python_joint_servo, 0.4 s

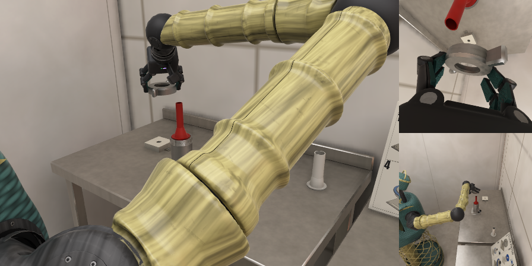R joints 126 41 65 106 -99 -51 53, 851 -95 306, 67 24 -70, -33 94 0, 85. Torso joints 604. Base. Camera -162 -363 545, 92 14 -36, 14 -99 -3
arm.servo_j([2.204, 0.716, 1.140, 1.852, -1.724, -0.885, 0.919])
arm.gripper.move(0.085)
torso.move(0.604)
base.move(0.000, 0.000, 0.000)

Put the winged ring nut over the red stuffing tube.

arm.servo_j([2.219, 0.825, 1.119, 1.915, -1.724, -0.876, 0.857])
arm.gripper.move(0.075)
